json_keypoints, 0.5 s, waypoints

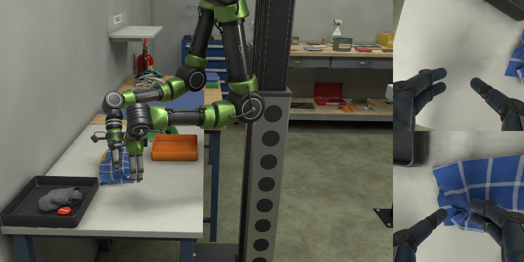R 443 87 59, 0 0 -100, 21 -98 0, 32, tips 0 -25 145, 12 24 147, -12 24 146. L 351 238 104, 7 0 -100, 34 -94 2, 34, tips 0 26 145, 12 -25 146, -12 -25 146. Base. Camera 141 1305 686, 0 -93 -37, -100 -1 1
{"right": {"points": [443.2, 86.8, 179.4, 437.9, 111.9, 59.3, 448.8, 61.2, 59.5], "thumb": [0.0, -25.0, 145.4], "index": [11.5, 23.8, 146.6], "middle": [-11.5, 24.1, 146.3]}, "left": {"points": [343.6, 237.2, 224.1, 360.6, 212.2, 104.9, 342.4, 263.1, 103.9], "thumb": [0.0, 25.9, 145.4], "index": [11.5, -25.3, 146.5], "middle": [-11.5, -25.2, 146.5]}, "base": [0.0, 0.0, 0.000]}

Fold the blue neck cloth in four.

{"right": {"points": [442.1, 89.2, 143.9, 436.8, 113.3, 23.6, 447.6, 62.6, 24.2], "thumb": [0.0, -25.1, 145.3], "index": [11.5, 23.9, 146.6], "middle": [-11.5, 24.2, 146.2]}, "left": {"points": [343.8, 237.4, 223.8, 360.7, 212.3, 104.6, 342.5, 263.2, 103.6], "thumb": [0.0, 26.1, 146.0], "index": [11.5, -25.1, 146.5], "middle": [-11.5, -26.1, 147.1]}, "base": [-0.1, 0.0, 0.000]}
